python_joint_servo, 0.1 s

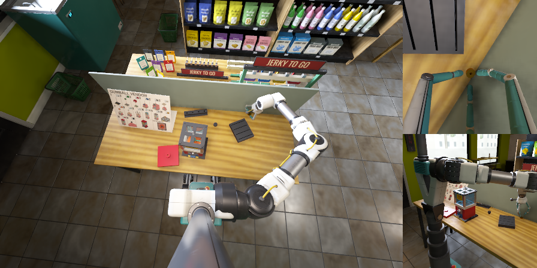R joints 80 55 -97 71 -98 56 -156, 668 -381 54, 28 -2 -96, 96 -6 28, 39, tips 0 -26 200, 23 13 200, -22 13 199. Torso joints 365. Base. Camera 59 -8 1125, 36 2 -93, 3 -100 -1
arm.servo_j([1.391, 0.954, -1.700, 1.233, -1.719, 0.979, -2.726])
arm.gripper.move(0.039)
arm.move_thumb(0.000, -0.026, 0.200)
arm.move_index(0.023, 0.013, 0.200)
arm.move_middle(-0.022, 0.013, 0.199)
torso.move(0.365)
base.move(0.000, 0.000, 0.000)

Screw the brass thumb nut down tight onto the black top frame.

arm.servo_j([1.376, 0.922, -1.721, 1.175, -1.697, 0.943, -2.751])
